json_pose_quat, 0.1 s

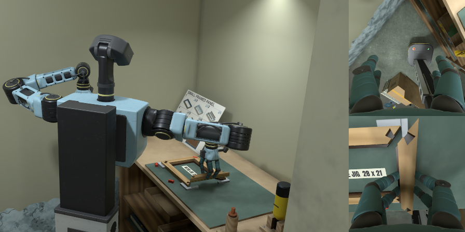R 377 -371 70, -1 0 -100, -75 -66 1, 24, tips 19 -19 130, 19 21 131, -19 20 131, -19 -20 130. L 333 240 280, 0 0 -100, 0 -100 0, 112, tips 19 66 131, 19 -66 131, -19 -66 131, -19 66 131. Base. Camera -1313 -617 886, 92 23 -30, 26 -96 6
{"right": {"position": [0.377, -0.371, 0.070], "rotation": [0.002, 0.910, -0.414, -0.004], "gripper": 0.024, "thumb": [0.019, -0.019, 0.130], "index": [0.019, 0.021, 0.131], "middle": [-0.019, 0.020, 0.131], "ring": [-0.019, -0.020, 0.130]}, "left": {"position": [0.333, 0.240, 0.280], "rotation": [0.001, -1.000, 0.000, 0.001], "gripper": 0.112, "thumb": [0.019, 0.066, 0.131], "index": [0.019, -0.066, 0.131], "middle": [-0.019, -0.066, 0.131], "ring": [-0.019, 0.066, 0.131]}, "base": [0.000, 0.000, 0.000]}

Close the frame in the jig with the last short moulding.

{"right": {"position": [0.392, -0.359, 0.060], "rotation": [-0.001, 0.917, -0.399, -0.002], "gripper": 0.009, "thumb": [0.019, 0.001, 0.122], "index": [0.019, -0.011, 0.115], "middle": [-0.019, -0.010, 0.115], "ring": [-0.019, 0.010, 0.116]}, "left": {"rotation": [0.000, -1.000, 0.000, 0.002]}}
